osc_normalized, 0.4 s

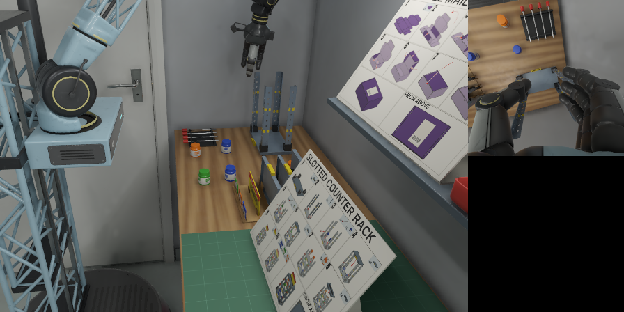R 652 431 1129, -11 16 -98, 26 96 12, 57, tips 0 -41 176, 30 39 178, 0 39 178, -30 39 178. Base. Camera 348 -1068 1509, 15 88 -45, 99 -15 3

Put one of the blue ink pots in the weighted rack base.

[-0.002, -0.002, -0.004, 0.000, 0.000, 0.000, 0.16, 0.000, -0.022, 0.006, 0.000, 0.041, 0.006, 0.000, 0.018, 0.006, 0.000, 0.039, 0.006, 0.000, 0.000, 0.000]
